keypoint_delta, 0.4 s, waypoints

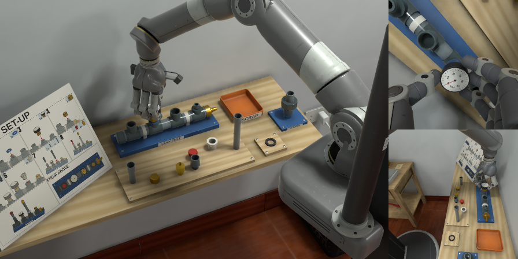R -145 1282 1468, -1 100 0, -37 0 -93, 44, tips 0 -32 175, 30 22 175, 0 35 178, -30 22 175. Base. Camera 1395, -1 68 73, 100 1 0

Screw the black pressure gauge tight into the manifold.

R498499498523500462483500538t500509498i500502501m500489498r500502501 B500500500
